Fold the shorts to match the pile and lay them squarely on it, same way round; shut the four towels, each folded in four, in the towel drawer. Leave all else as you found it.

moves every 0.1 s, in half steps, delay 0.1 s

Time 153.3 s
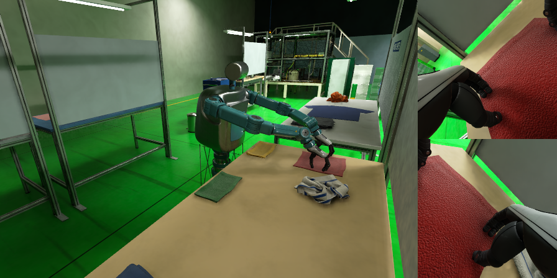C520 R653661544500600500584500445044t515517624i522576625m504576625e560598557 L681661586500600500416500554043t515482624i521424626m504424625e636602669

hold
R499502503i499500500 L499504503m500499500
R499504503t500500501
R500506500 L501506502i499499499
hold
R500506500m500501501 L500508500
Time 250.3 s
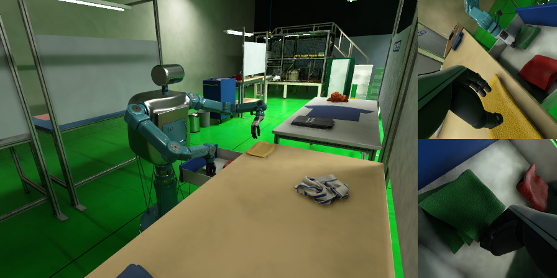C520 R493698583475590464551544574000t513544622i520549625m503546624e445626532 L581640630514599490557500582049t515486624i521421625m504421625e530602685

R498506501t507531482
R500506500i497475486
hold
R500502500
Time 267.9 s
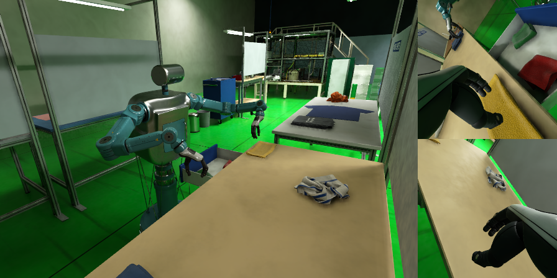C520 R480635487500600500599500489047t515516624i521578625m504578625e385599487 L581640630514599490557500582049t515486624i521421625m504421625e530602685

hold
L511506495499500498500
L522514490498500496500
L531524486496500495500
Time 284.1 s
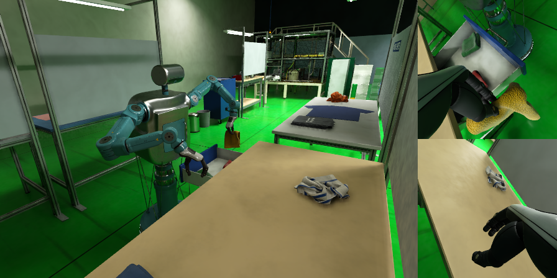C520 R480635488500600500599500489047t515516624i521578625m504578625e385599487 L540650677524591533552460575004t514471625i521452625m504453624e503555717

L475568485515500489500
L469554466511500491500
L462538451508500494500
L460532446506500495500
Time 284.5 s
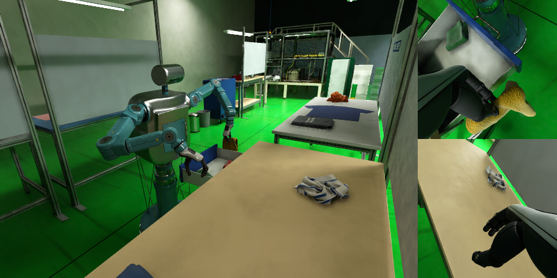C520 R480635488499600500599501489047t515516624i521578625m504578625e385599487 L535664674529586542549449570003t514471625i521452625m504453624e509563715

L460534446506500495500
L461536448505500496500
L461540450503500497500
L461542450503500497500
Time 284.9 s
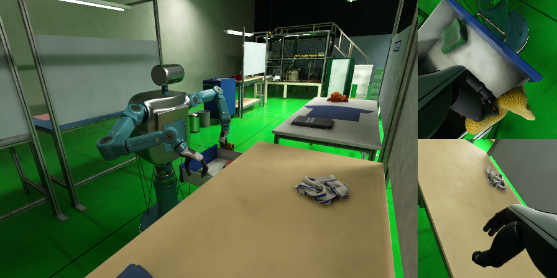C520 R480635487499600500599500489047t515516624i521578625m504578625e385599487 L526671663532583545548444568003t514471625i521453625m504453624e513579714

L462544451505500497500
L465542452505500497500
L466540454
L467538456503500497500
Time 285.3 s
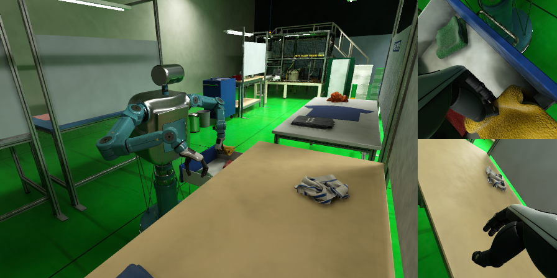C520 R480635487499600500599501489047t515516624i521578625m504578625e385599487 L518680653534581548547441566003t514471625i521453625m504453624e514600710

L468536460
L470532463504500498500
L472530467504500498500
L474526468
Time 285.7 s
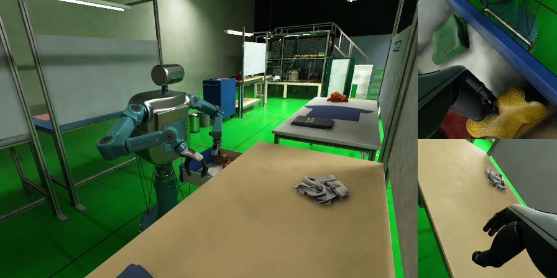C520 R480635487499600500599500489047t515516624i521578625m504578625e385599487 L512687644535579550546439565003t514471625i521453625m504453624e512615702

L475522470
L477520473
L480518476
L482516480
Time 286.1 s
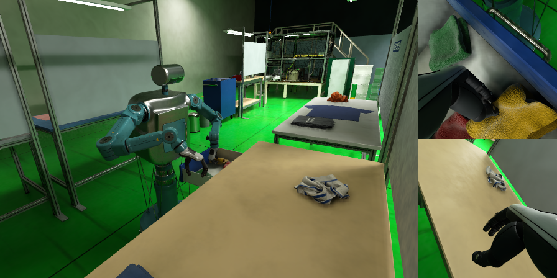C520 R480635487499600500599500489047t515516624i521578625m504578625e385599487 L507692638535579550545439565003t514471625i521453625m504453624e509625696

L485512483
L491506489
hold
hold
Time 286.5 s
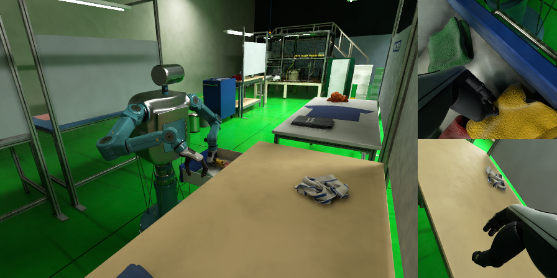C520 R480635487500600500599500489047t515516624i521578625m504578625e385599487 L504695634535579550545439565003t514471625i521453625m504453624e508629693

L500500500
hold
Lt506456480i496524486m502511494
Lt504467487i498513493m501503497
Lt502487496i500494500m500489500
Lt501501499i500483501m501486500
Lt501504499i500480501m501484501
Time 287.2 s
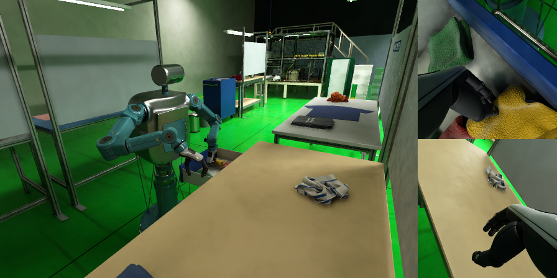C520 R480635487500600500599500489047t515516624i521578625m504578625e385599487 L503695634535579550545439565006t514470625i521449625m504449624e508629693

Lt501506500i499485499m501486501
Li499494499m500492501
Lt500501500i500501499m500499500
Li500503500
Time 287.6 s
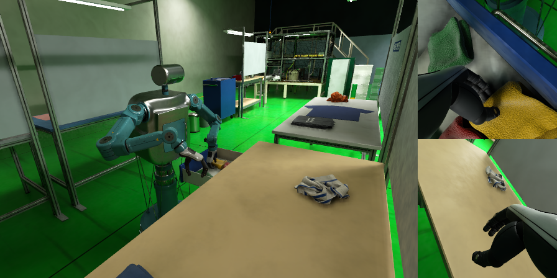C520 R480635487500600500599500489047t515516624i521578625m504578625e385599487 L503695634535579550545439565028t515474624i521431625m505431625e508629693

Lt500499500
hold
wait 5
L495492494
L491482489498500501500
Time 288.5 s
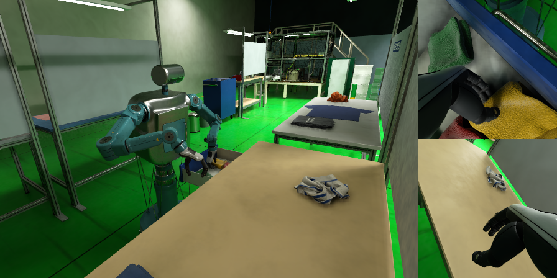C520 R480635487500600500599500489047t515516624i521578625m504578625e385599487 L503695634535579550545438565025t515473624i521433625m505433625e508629693

L485472483495500503500
L487464482494498505500
L492456484490498507500
L500454491489500509500
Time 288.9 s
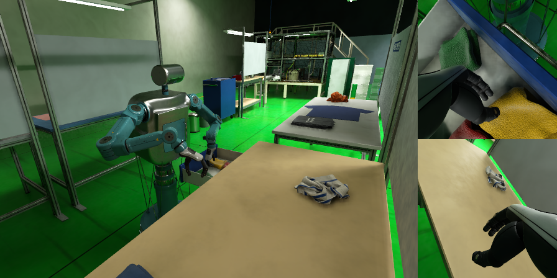C520 R480635487500600500599500489047t515516624i521578625m504578625e385599487 L501689630533582547546442567025t515473624i521433625m505433625e508629692

L509454496487500510500
L514454496485500511500
L516454497484500512500
L519454498484500512500
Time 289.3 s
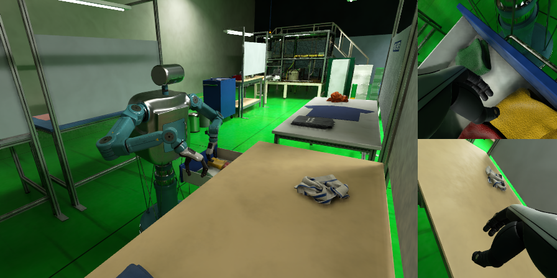C520 R480635487500600500599500489047t515516624i521578625m504578625e385599487 L502679629527588539550453573025t515473624i521433625m505433625e511623696

L522456501485500511500
L525460502486500509500
L523468503488500508500
L519476502492500506500
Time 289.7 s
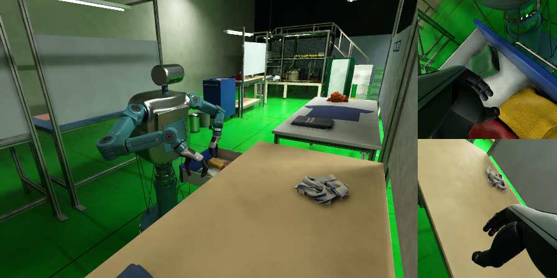C520 R480635487500600500599500489047t515516624i521578625m504578625e385599487 L507670628520594528553465577025t515473624i521433625m505433625e514613702

L512488501495500504500
hold
hold
hold
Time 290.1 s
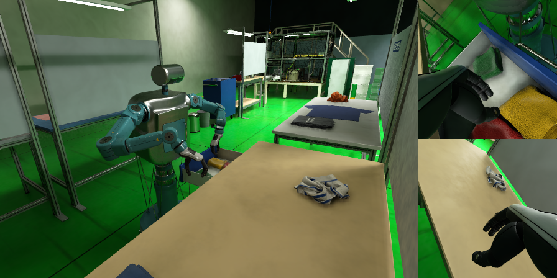C520 R480635487500600500599500489047t515516624i521578625m504578625e385599487 L509668628518595525554469578025t515473624i521433625m505433625e515608704

L513486499498494501500t500507500i500493500m500494500
L526470499495490503500t500509500i500490500m500491500
L539458498493486503500t500508500
L547452496491484504500
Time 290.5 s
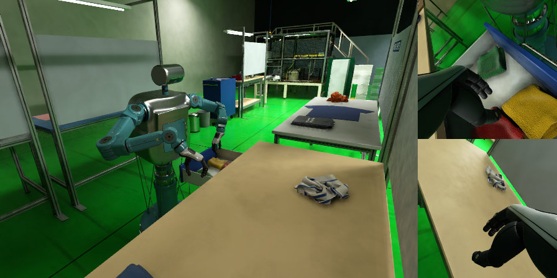C520 R480635487500600500599500489047t515516624i521578625m504578625e385599487 L512664628515596524551472581039t515480624i521426625m504426625e515606705

L554442493489478505500
L562436491489474505500
L562436487487472506500
L561440480485470507500
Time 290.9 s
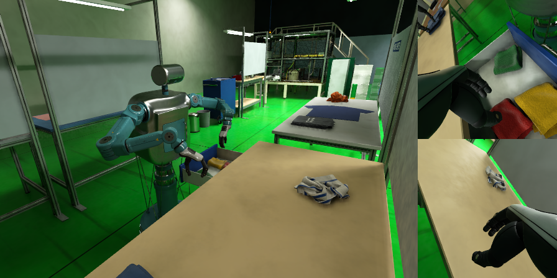C520 R480635487500600500599500489047t515516624i521578625m504578625e385599487 L524651627508598519537480591044t515482624i521424625m504424625e517597708

L552450474488468503500
L545460468491466500500
L540466468493464499500
L540466468493464499500
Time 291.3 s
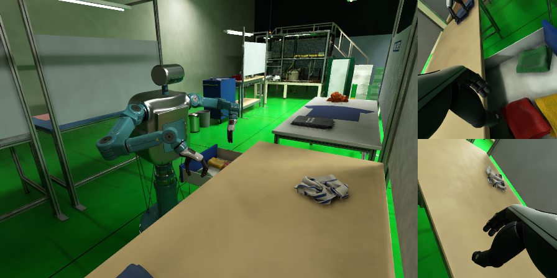C520 R480635487499600500599500489047t515516624i521578625m504578625e385599487 L534641621503599512515488598044t515482624i521424625m504424625e518596707

L539468469493464499500
L536470468493464499500
L536474468493466499500
L537478470493466499500
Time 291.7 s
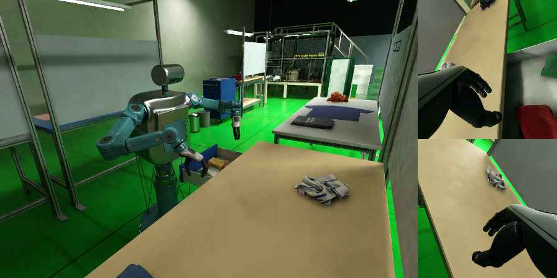C520 R480635487499600500599500489047t515516624i521578625m504578625e385599487 L542635614500600507489493599044t515482624i521424625m504424625e521599702

L533482472495466498500
L529484473495466498500
L527490477495470498500
L522494481495474498500
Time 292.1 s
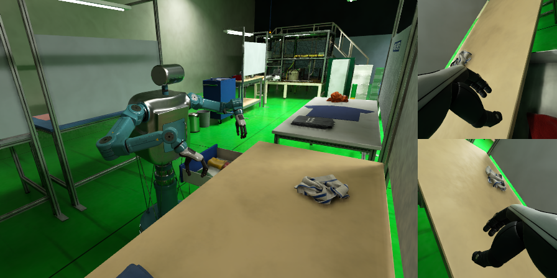C520 R480635487499600500599500489047t515516624i521578625m504578625e385599487 L549631608500600503465497593044t515482624i521424625m504424625e524603696

L517496484496480500500
L514498487497486499500
L507500492497492499500
hold
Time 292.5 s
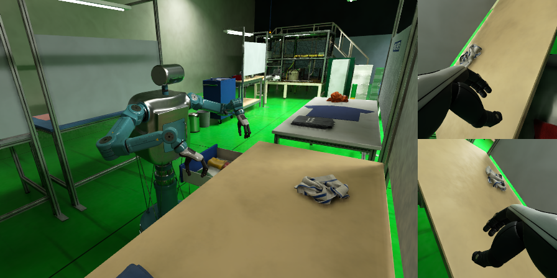C520 R480635487500600500599500489047t515516624i521578625m504578625e385599487 L553630604500600500452500588044t515482624i521424625m504424625e525605692

hold
hold
B500499500
B501492500
B501478500
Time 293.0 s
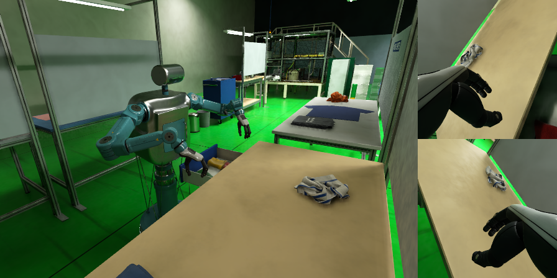C520 R480635487499600500599500489047t515516624i521578625m504578625e385599487 L552630604500600500452501588044t515482624i521424625m504424625e525606692

L498498496 B502463499
B503451499
B503445499
B503444500
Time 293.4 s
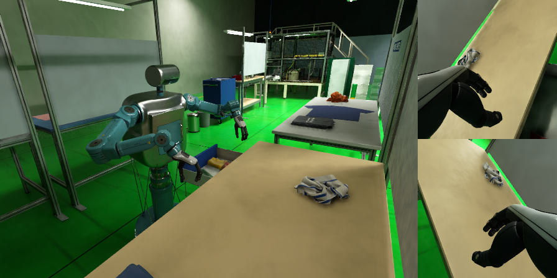C520 R470635473499600500599501489047t515516624i521578625m504578625e373599470 L543630590500600500452501588044t515482624i521424625m504424625e514606675

B503448500
B503456499
B502468499
B501484500
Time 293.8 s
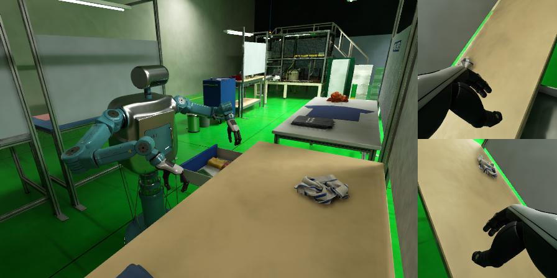C520 R459635456500600500599500489047t515516624i521578625m504578625e364599456 L532630573500600500452500588044t515482624i521424625m504424625e505606661

B504493500
B512490500
B522478501
B532467501
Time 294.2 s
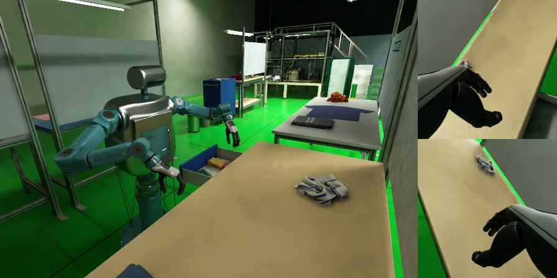C520 R457634451500600499599500489047t515516624i521578625m504578625e362599450 L530630567500600499452501588044t515482624i521424625m504424625e503606655

B537461501
B537461501
B533465501
B525473500
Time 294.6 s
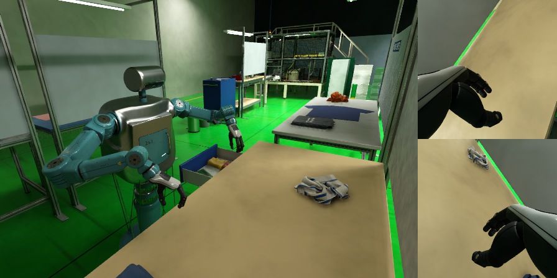C520 R460635429499600500599501489047t515516624i521578625m504578625e365599428 L533630546500600500452500588044t515482624i521424625m504424625e506606634

B514485500
B507495500
B512500500
B526500500
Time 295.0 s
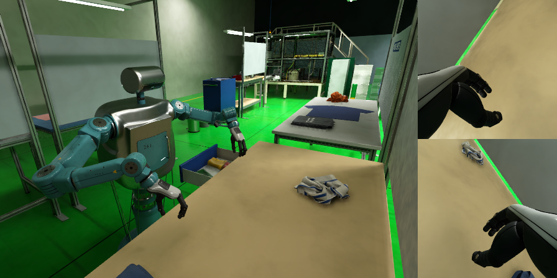C520 R462635418500600500599500489047t515516624i521578625m504578625e367599417 L535630535500600500452500588044t515482624i521424625m504424625e507606623

B541498500
B552497499
B557497499
B557496499
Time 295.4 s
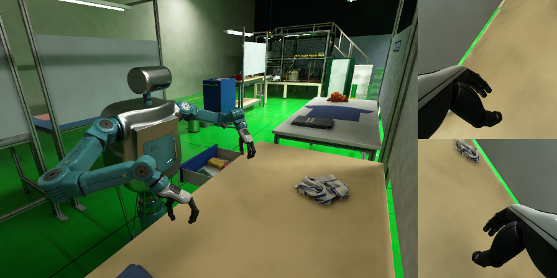C520 R474635408500600500599500489047t515516624i521578625m504578625e379599407 L547630525500600500452501588044t515482624i521424625m504424625e520606613

B553496500
B545497500
B532498500
B517499500
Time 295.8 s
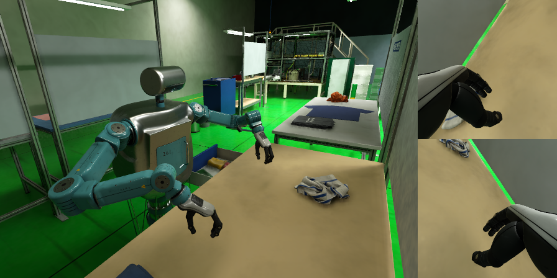C520 R492635393499600500599501489047t515516624i521578625m504578625e397599393 L565630509500600500452500588044t515482624i521424625m504424625e537606598

hold
hold
hold
hold
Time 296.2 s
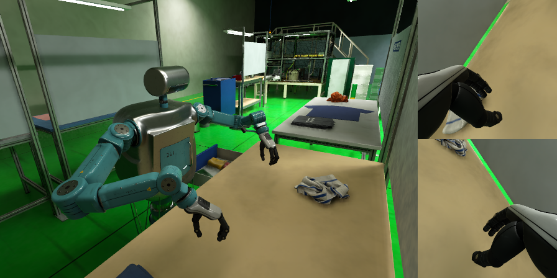C520 R495635390500600500599500489047t515516624i521578625m504578625e400599390 L568630507500600500452501588044t515482624i521424625m504424625e541606595

hold
hold
hold
L512502497500494500500t500495500i500504500m500505500
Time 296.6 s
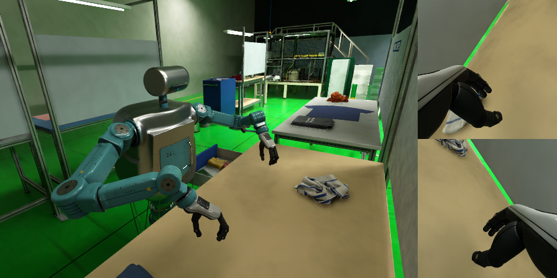C520 R495635390500600500599500489047t515516624i521578625m504578625e400599390 L568630507500600500452501588044t515482624i521424625m504424625e541606595

L524504495500486500500
L536508492500482500500i500504500
L544512491500478500500t500497500i500501500m500501500
L550518490500474500500t501488498i500507499m500504499
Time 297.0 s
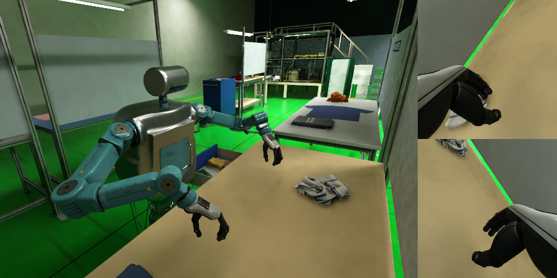C520 R495635390500600500599500489047t515516624i521578625m504578625e400599390 L574631506500600500444500583035t515478624i521428625m505429625e541607593

L554524488500470500500t500499500i500501500m500501500
L556528487500470500500t500503500
L556530487500470500500m500498501
L554534488502470499500
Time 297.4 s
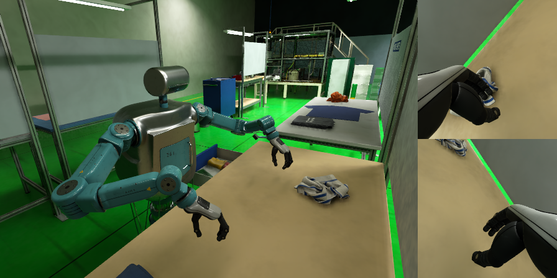C520 R495635390499600500599500489047t515516624i521578625m504578625e400599390 L585636503499600500427500569031t515475624i521429625m505430625e543610586

L554538488501470497500
L556542487499472498500
L556546487499472498500
L552550489500474500500
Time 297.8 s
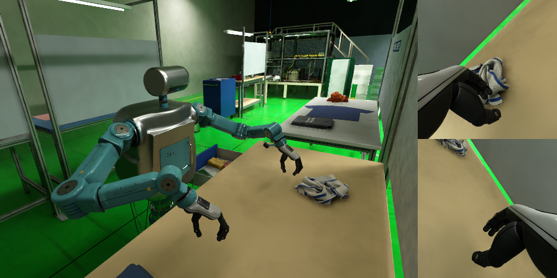C520 R495635390500600500599500489047t515516624i521578625m504578625e400599390 L597645501499600500415500552033t515477624i521429625m505429626e544614578

L543548489500478500500
L535540490499482498500
L526532495501488497500
L514518498501492497500
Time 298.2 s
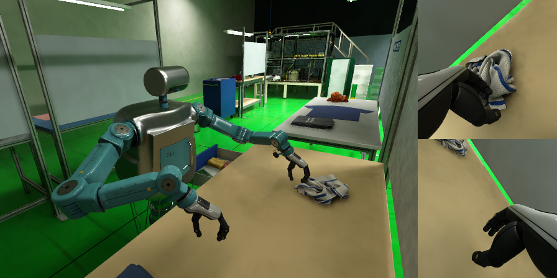C520 R495635390499600500599500489047t515516624i521578625m504578625e400599390 L606654499499600500408500538033t515477624i521429625m505429626e544618570

hold
L500500500500500500500
hold
hold
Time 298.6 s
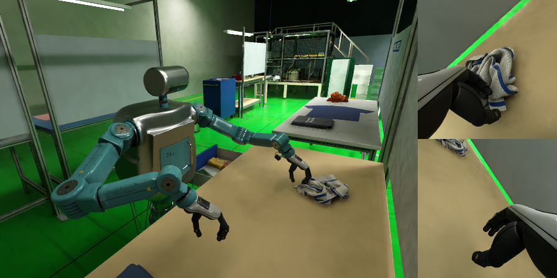C520 R495635390500600500599500489047t515516624i521578625m504578625e400599390 L607656499500600500407500536033t515477624i521429625m505429626e544618568

hold
L498504501
L496508502
L494512501
L496512500
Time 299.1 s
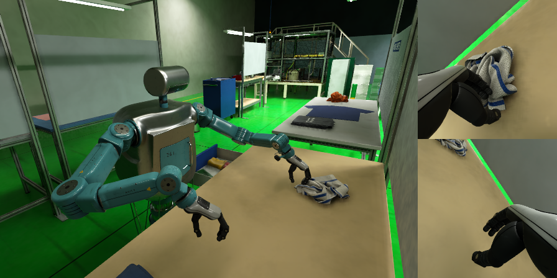C520 R495635390500600500599500489047t515516624i521578625m504578625e400599390 L606657499500600500407500536033t515477624i521429625m505429626e544619568

L496512502498500501500
L498512501
L500512500
L500514500m499500500
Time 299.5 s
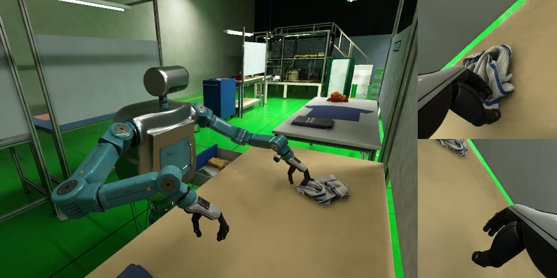C520 R495635390500600500599500489047t515516624i521578625m504578625e400599390 L606659499500600499407500536033t515477624i521429625m505429625e543620569

L500516500i500500501
L498498501
hold
L500494500500500500500i501500500m500499500
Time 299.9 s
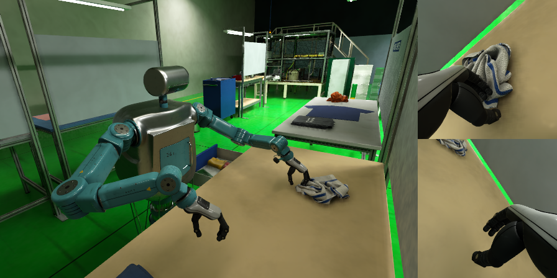C520 R495635390499600500599501489047t515516624i521578625m504578625e400599390 L606659499500600499407500536033t515477624i521429626m504429625e542620569

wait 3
L501502502
L501504502
L500506500i499500500
L500508500
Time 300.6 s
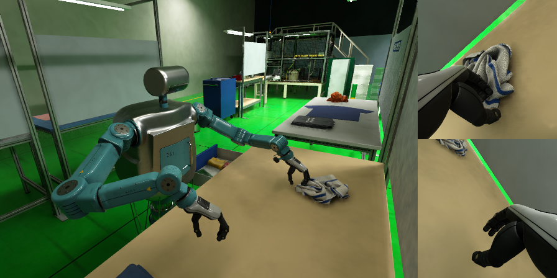C520 R495635390500600500599500489047t515516624i521578625m504578625e400599390 L606659499500600499407500536033t515477624i522429626m504429625e543620569

L498510501
L498512501502500499500m501500500
L500512500
L500512500i500499500
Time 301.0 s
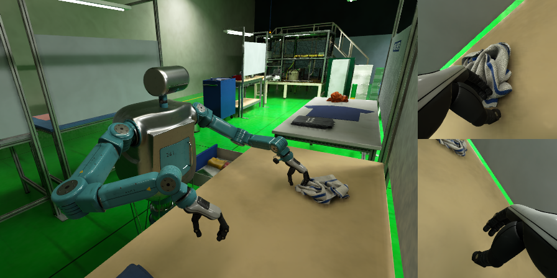C520 R495635390500600500599500489047t515516624i521578625m504578625e400599390 L606661499500600500407501536033t515477624i521430626m504429625e542620569

L500500500
hold
hold
hold
